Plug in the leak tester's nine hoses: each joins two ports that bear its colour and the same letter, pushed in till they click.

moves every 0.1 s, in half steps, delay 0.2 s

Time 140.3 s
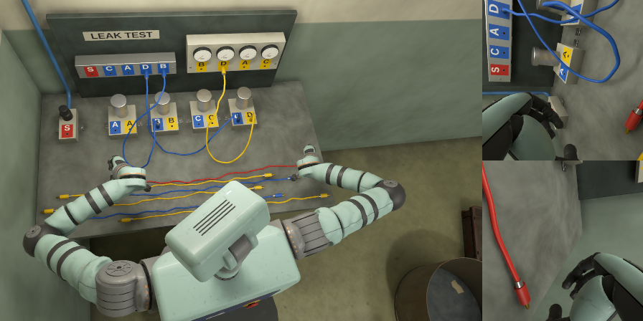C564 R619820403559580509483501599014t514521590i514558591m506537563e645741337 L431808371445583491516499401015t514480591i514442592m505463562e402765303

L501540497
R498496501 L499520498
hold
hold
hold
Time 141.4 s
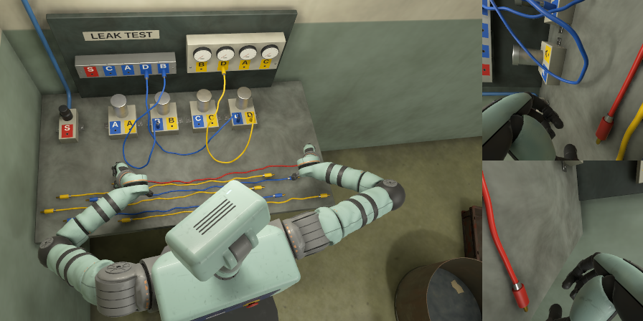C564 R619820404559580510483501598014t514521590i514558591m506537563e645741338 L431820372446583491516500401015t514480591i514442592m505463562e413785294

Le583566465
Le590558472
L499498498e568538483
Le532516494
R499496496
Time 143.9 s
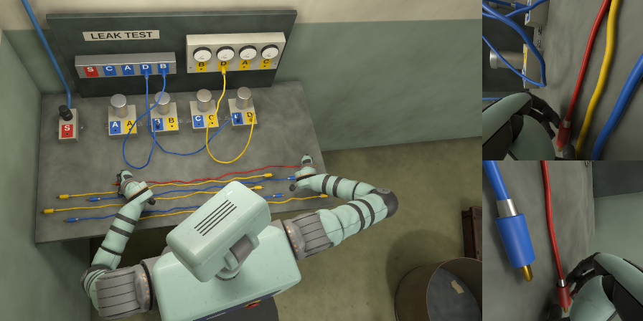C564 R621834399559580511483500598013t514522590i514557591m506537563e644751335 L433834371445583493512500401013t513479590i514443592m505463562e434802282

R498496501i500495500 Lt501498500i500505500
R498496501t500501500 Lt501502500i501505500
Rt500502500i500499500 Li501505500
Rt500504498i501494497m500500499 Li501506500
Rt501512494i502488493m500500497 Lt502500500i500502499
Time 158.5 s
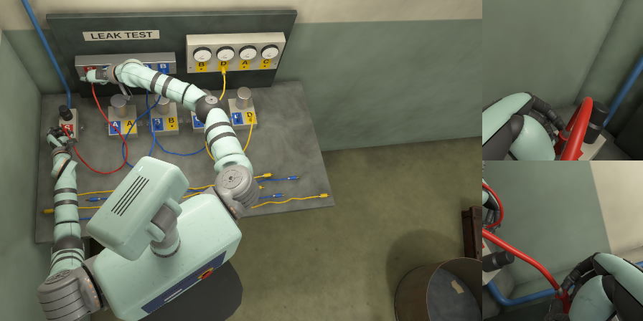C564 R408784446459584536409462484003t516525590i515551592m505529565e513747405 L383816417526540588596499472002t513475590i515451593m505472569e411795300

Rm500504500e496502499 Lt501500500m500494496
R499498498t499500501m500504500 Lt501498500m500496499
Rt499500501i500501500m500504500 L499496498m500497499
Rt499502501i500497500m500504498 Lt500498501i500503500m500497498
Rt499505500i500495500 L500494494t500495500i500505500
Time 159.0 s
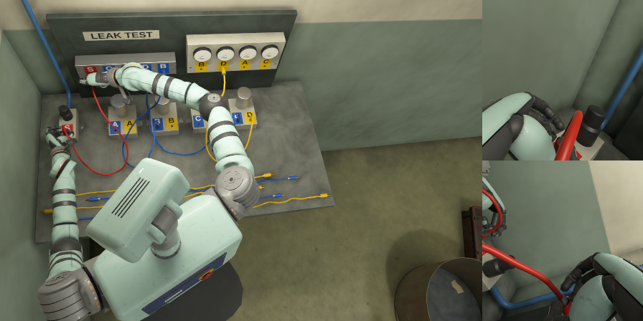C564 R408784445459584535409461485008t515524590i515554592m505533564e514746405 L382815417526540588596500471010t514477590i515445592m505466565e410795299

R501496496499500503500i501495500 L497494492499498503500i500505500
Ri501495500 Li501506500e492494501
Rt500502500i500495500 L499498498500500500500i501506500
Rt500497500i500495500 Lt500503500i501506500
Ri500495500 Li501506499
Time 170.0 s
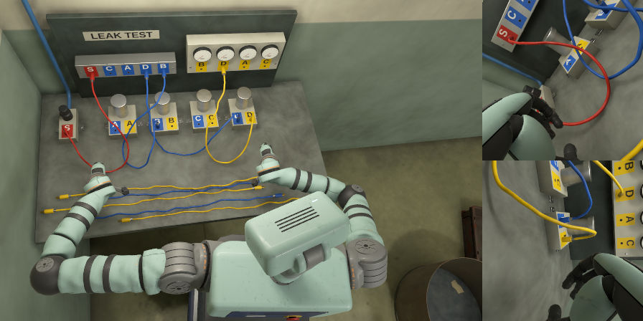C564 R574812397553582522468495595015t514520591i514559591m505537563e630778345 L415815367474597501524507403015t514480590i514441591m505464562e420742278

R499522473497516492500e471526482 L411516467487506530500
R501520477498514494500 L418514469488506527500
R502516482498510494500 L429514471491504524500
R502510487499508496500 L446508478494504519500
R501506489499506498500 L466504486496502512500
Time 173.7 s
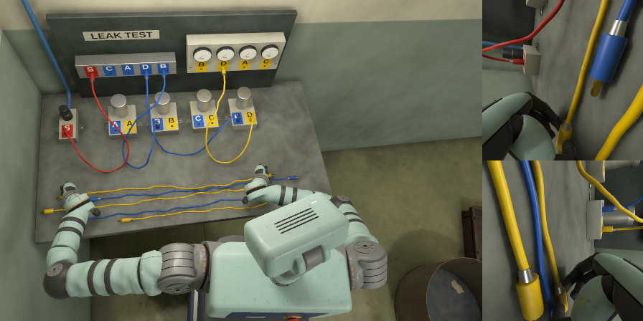C564 R574834387561578515475500597007t512524590i515550592m505537563e625785340 L387834356445583489520500402006t514475591i515449592m505464562e424757277

Rt504509497i502492495m500500498 L503496501t502485492i503514490m500500497
Rt504517493i503485489m500500497 Lt503479488i504518487
Rt505522488i504480485 Lm500500497
Ri504480485m500500497 Lt503480489i504519487m500500497
Rt506522488
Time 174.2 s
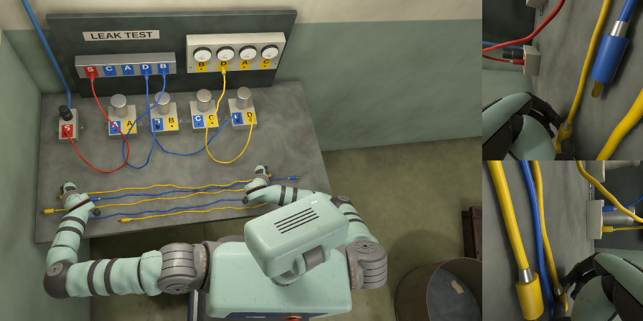C564 R574834387561578516475500597004t511526589i516548592m505537560e625785340 L387834357445583489520500402003t515472589i516451591m505464559e424757277

Ri504479484m500500497 Lt502483491i503517489m500500497
Lt502486493i503515491
Lm500500497
Rt507522487i505478483m500500498
hold
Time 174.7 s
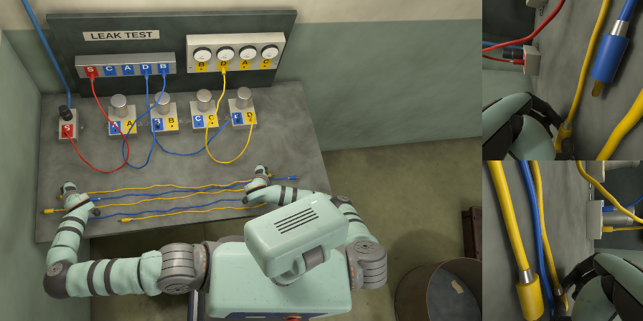C564 R574834387561578516475500597004t511527590i516549592m505537557e625785340 L387834357445583489520500402003t515472590i516451591m506464555e424757277

hold
Rm500500498 Lm499503505
hold
Lm499503506
Lm500503505
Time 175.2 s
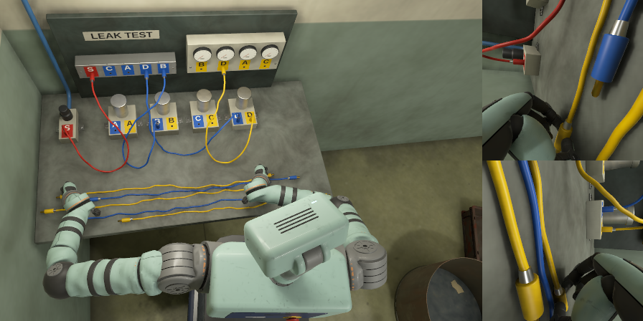C564 R574834387561578516475500597004t511526590i515549593m505537554e625785340 L387834357445583489520500402001t515472590i516451591m505466557e424757277

Lm500503505
Lm500503505
Lm500502505
hold
hold
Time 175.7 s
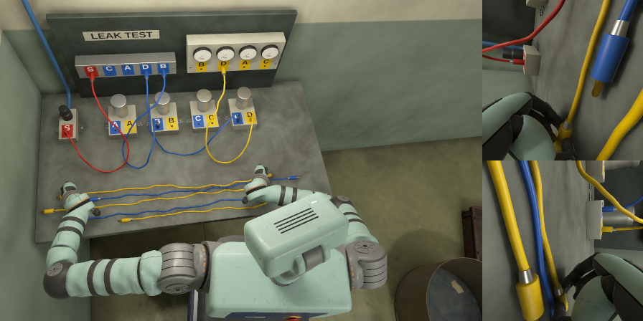C564 R574834387561578516475500597004t511526590i515549593m505537554e625785340 L387834357445583489520500402000t515472590i516451591m505471566e424757277

Rt506521488i504480485m500501500
Rt505512494i502489492m500500503
Rt504501499i500502498m500499507
R504504501t503497500i498507499m500499507
Rt503496501i497508500m500500505
Rt504496502i498506500m500500503
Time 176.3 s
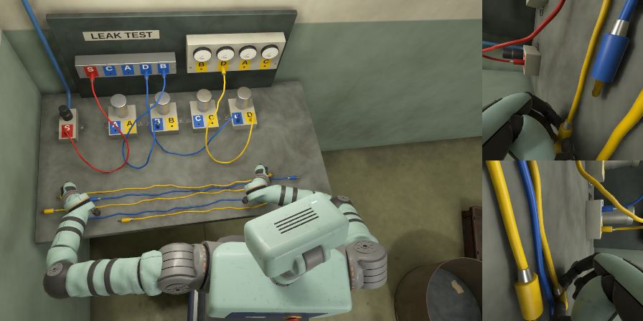C564 R574834387561578516475500597004t512527589i517550591m505536558e625785340 L387834357445583489520500402000t515472590i516451591m505471567e424757277

Rt505496502i499502500
Rt505497502i500499500m500500501
Rt506497502
Rt506497503
Rt506497503
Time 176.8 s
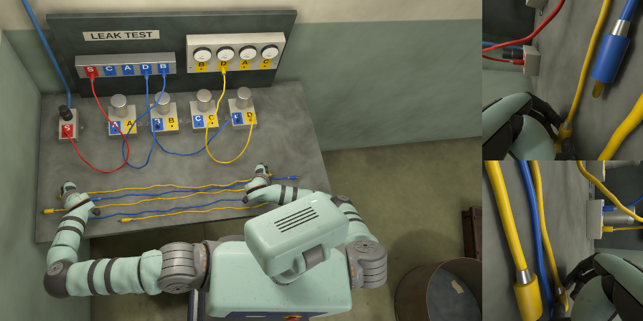C564 R574834388561578516475500597009t512524589i514556591m505536562e625785340 L387834357445583489520500402000t515472590i516451591m505471567e424757277

Rt507496503
Rt507496503
R503504497t503503501i500495500
R505506496t502503501
R506508498t502503501i501495500
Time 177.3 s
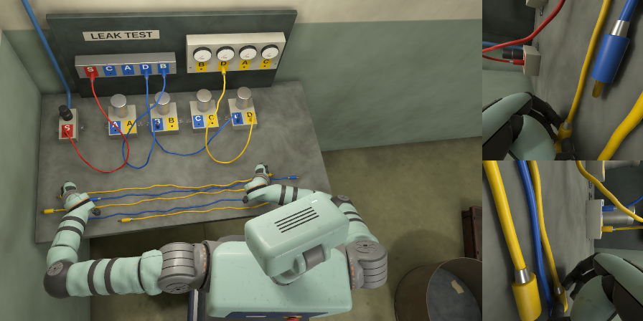C564 R574834388561578516475500597009t513524590i515555592m505536562e625785340 L387834357445583489520500402000t515472590i516451591m505471567e424757277

Rt502503501i500495500
R506506500t503501500i501496498
Rt504511496i502488493m500500498 L503498501500500500500
Rt505519491i504482487m500500497
Rt506521489i505480485
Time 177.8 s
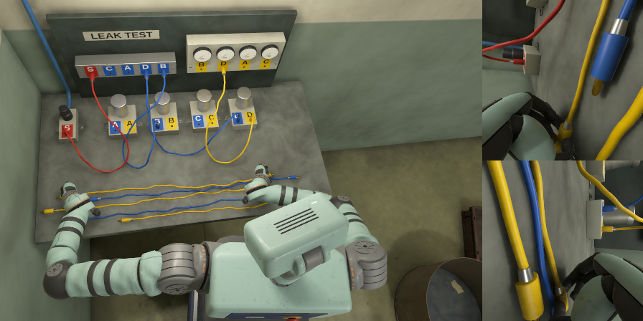C564 R574834387561578516475500597004t512526589i515550592m505536562e625785340 L387834357445583489520500402000t515472590i516451591m505471567e424757277

Rm500500497
Rt506521489
Rm500500497
Ri505479485
hold
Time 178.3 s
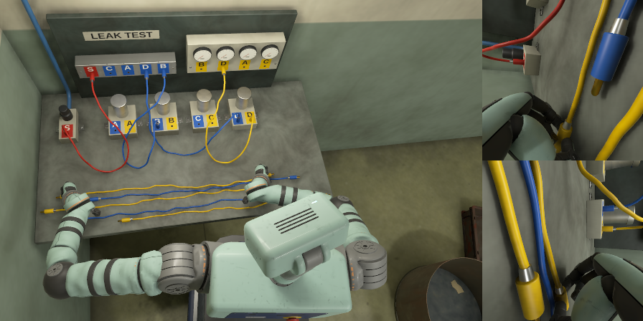C564 R574834387561578516475500597004t511527589i515550592m505536558e625785340 L387834357446583489520500402000t515472590i516451591m505471567e424757277

Rt506521488m500500497
hold
Rm499496504
Rm499497505
Ri505478484m499497505
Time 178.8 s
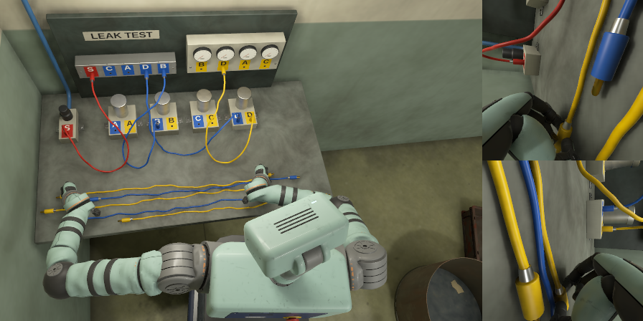C564 R574834387561578516475500597003t511527589i515550592m505536554e625785340 L387834357446583489520500402000t515472590i516451591m505471567e424757277

Rm500497505
Rm500497505
Rm500497505
hold
hold
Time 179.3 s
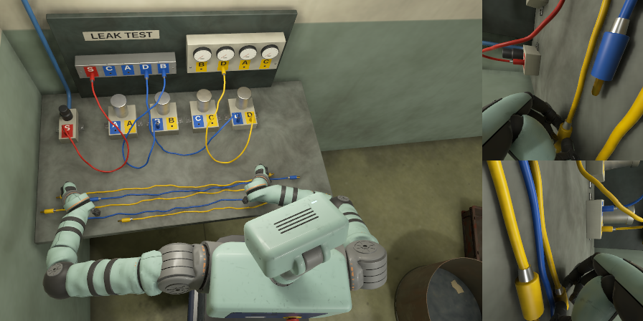C564 R574834387561578516475500597000t511527589i515550592m505530564e625785340 L387834357446583489520500402000t515472590i516451591m505471567e424757277

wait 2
R507494502 L503478501
R507478502 L504458501
R504458501 L511438501501500497500e485440499
R504442499501498502500 L524424502504498492500
R503430503501490502500e520480514 L551428508507496483500
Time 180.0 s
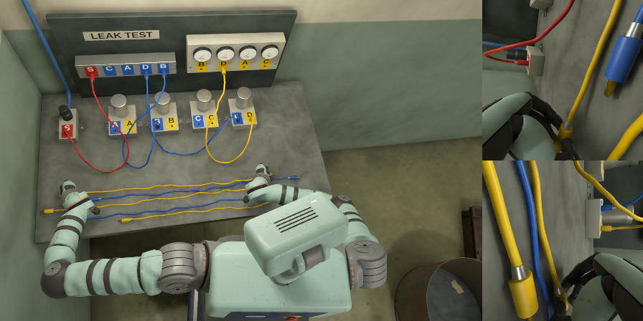C564 R575831388561578515475500597000t512527590i515549593m504529565e626785340 L388829357446583489520500402000t515472590i516451591m505471567e422749277

R503424509501482504500e527466523 L576442512510496473500
R506432517501478504500e534458526 L591454518512494468500
R507442521502474506500 L597460520512494466500
R506446523502472506500 L599464519514494466500
R505448521500472506500 L599466519514494466500
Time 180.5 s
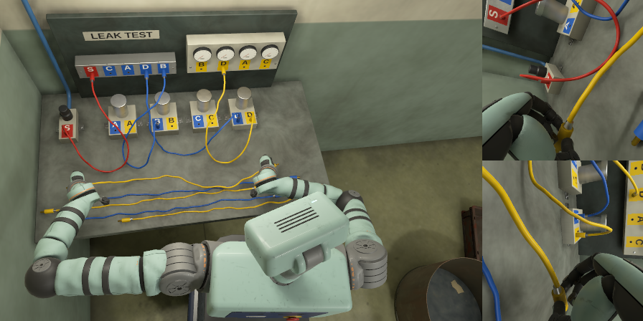C564 R575815390556579523463499593000t512527590i515549593m504529565e633778344 L403814361462592494524504403000t515472590i516451592m505471567e420737276

R506450519500472506500 L597466518514494466500
R507448521500470506500 L597466518514494466500
R507448521500470506500e541442509 L599468519514494466500
R507450521500472506500e540444505 L598470522514494466500
R508450523503472508500e538452500 L599474524514494466500
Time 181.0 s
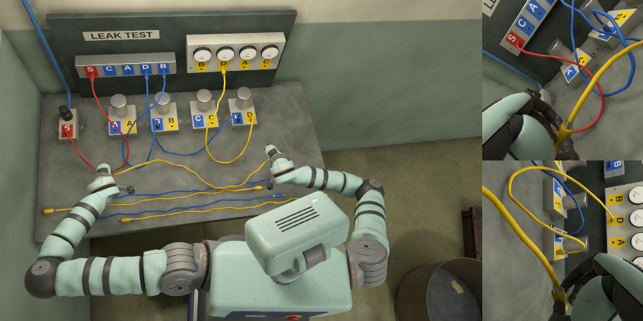C564 R576801397543582537440496580000t512527590i515549593m504529565e645764348 L431806367493600505531507405000t515472590i516451592m505471567e420737276

R506450523503472508500e537454498 L599480525513494464500
R506450523500472506500 L598484528515494463500
R508450523500470506500 L597490530516494465500
R508448523500470506500 L598496532514496466500
R507450521500472506500 L596502535514496466500
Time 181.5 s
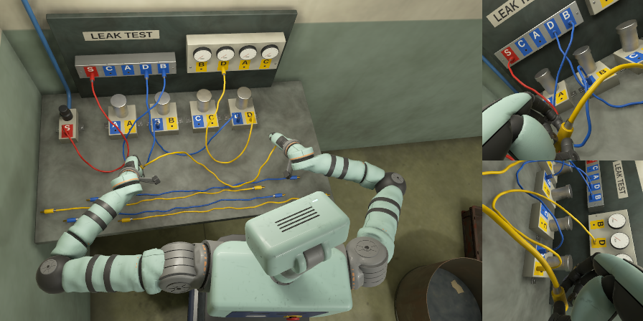C564 R577788404527584548421491560000t512527590i515549593m504529565e655750349 L459800375524595519540508409000t515472590i516451592m505471567e422751280

R507450521501472508500 L596508539514494466500
R508450523501470508500 L594514540514494466500
R508450523500470506500 L593520543514494468500
R508450523500472506500 L591524543514494468500
R505450521502472506500 L589528544514494468500
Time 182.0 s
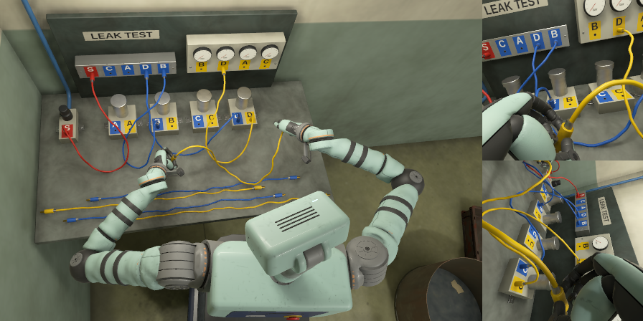C564 R577773412505585553407485533000t512527590i515549593m504529565e662736347 L489802387554578533547505412000t515472590i516451592m505471567e438782291

R507452521502472506500 L585530545513494470500e586566524
R506458519502476506500 L577528541512494473500e581552521
R503464516502480506500 L567524534511494475500e577542514
R501474510501486504500 L551520525508496480500e560530509
R499482504499490503500 L533514516506498487500e541518507
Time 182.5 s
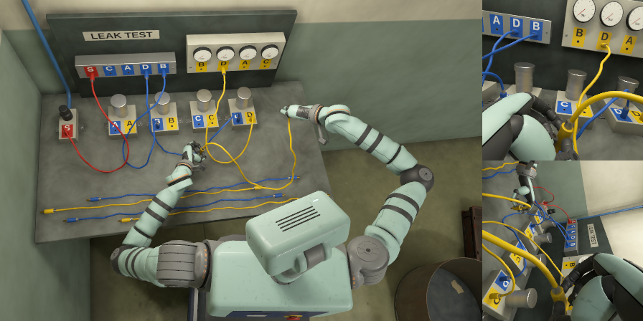C564 R579761418488584553403479510000t512527590i515549593m504529565e662730347 L513809400571555544553501415000t515472590i516451592m505471567e461799297

R500488500 L515506506e522508503
R499494498500498500500 L502500499e507502502
L497498499500498500500e501500502
hold
hold
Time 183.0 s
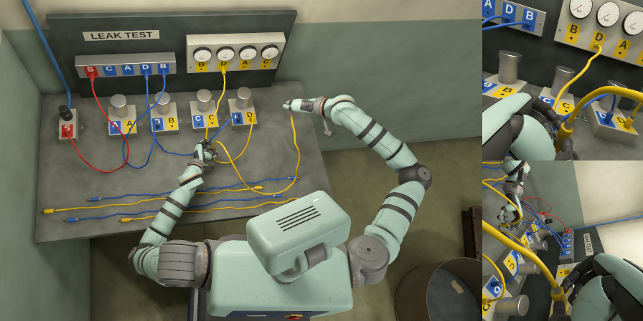C564 R579758420483584552403478503000t512527590i515549593m504529565e661731348 L519812404574548547554500416000t515472590i516451592m505471567e466802298

hold
hold
R499498496 L498498494
L496498495
R499496496
hold
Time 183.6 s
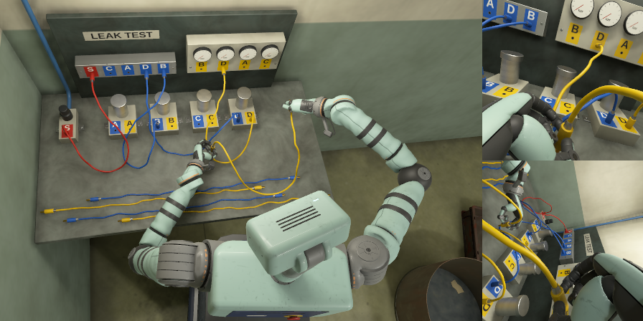C564 R578758420483584552403478503000t512527590i515549593m504529565e661731348 L519812404574548548555500416000t515472590i516451592m505471567e466802298

hold
hold
B503499502
B514495508
B528490517
B540486525
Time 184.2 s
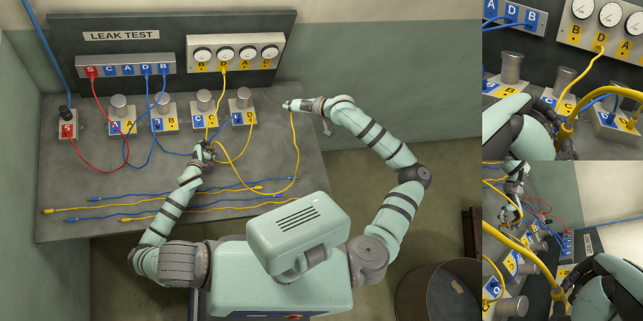C564 R578758420483584552402478503000t512527590i515549593m504529565e661731348 L518811404573548548555500416000t515472590i516451592m505471567e466802298

B549483530
B553481532
B551482531
B545485528
B535488522
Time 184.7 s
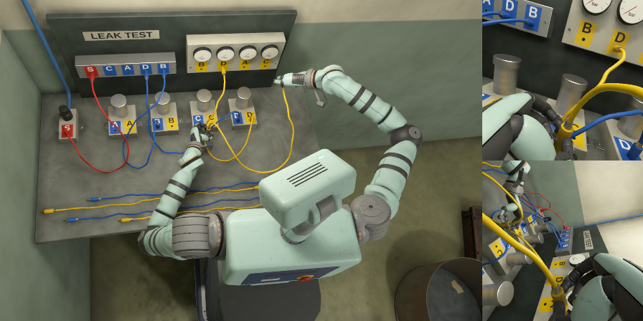C564 R572759448477584549403478493000t512527590i515549593m504529565e661731381 L514812426568548555563499423000t515472590i516451592m505471567e472801312

B521492513
hold
hold
hold
hold
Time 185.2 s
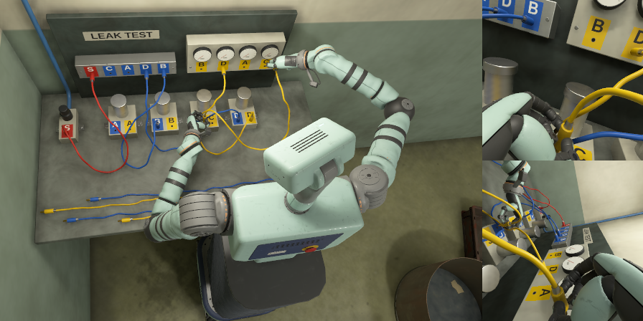C564 R567758460475584549403478487000t512527590i515549593m504529565e660730403 L510812435565548559567500426000t515472590i516451592m505471567e475802321

hold
hold
hold
hold
hold
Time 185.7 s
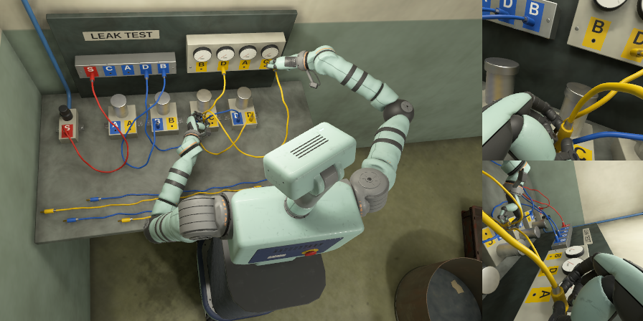C564 R566759461475584548403478488000t512527590i515549593m504529565e659731403 L510812435565548559567499426000t515472590i516451592m505471567e475802322

hold
R499514503 L499498503
R497536510 L497498510
R494558515 L498498513
R495574516 L496498514
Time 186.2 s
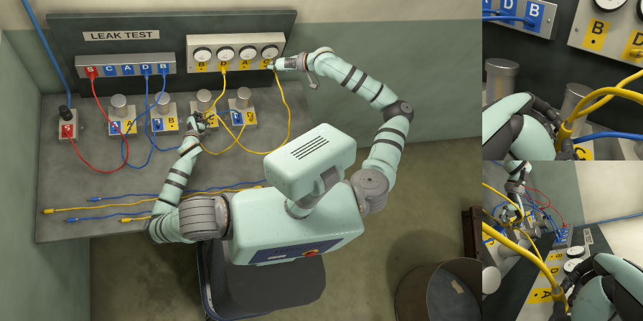C564 R566762461475584549403478488000t512527590i515549593m504529565e659733403 L510812436565548559567500426000t515472590i516451592m505471567e475801322

R495580516 L496498514
R494576515502500499500 L498498511
R495560510 L499498509
R498540507 L498496507
R501518502
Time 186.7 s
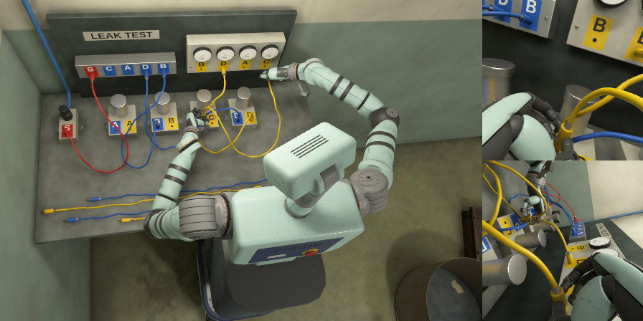C564 R564783466475584549403478487000t512527590i515549593m504529565e654746404 L509812440565548559567500426000t515472590i516451592m505471567e475801326

L500498500
hold
R499496498
hold
hold
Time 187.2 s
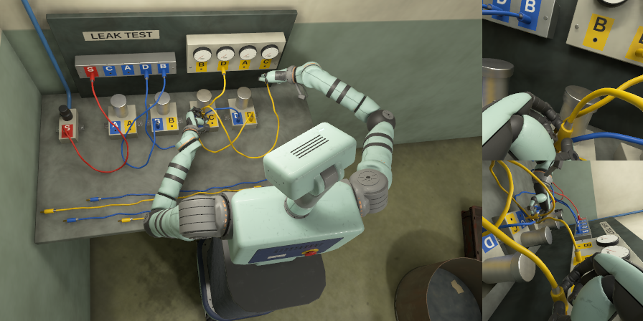C564 R564785467475584549403478487000t512527590i515549593m504529565e653748403 L509812440565548559567500426000t515472590i516451592m505471567e475801326

R502490506501504502500 L516502497504502499500
R502482512499508504500 L534508495506502498500
R502482518499508504500 L544514492508502497500
R501484521499506504500 L544516492508502497500
R500490519499504503500 L530518494506502498500
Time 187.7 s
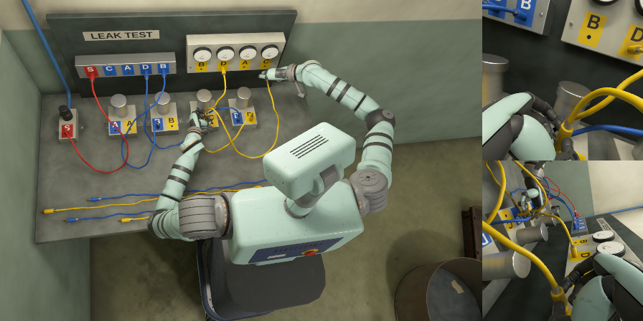C564 R564783470475583550403476491000t512527590i515549593m504529565e652747404 L515814440566545560567502425000t515472590i516451592m505471567e480803325

R499494515 L512518498
R496496512 L502516499
R497496510 L499514498
R499496504
L499502498
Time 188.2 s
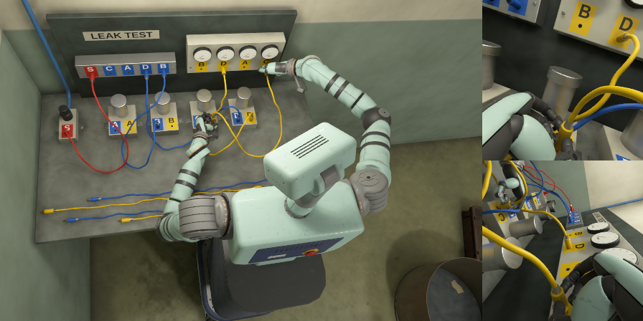C564 R564782474475583549403475493000t512527590i515549593m504529565e649748405 L519819439567543561566503425000t515472590i516451592m505471567e485805324

hold
hold
hold
hold
hold
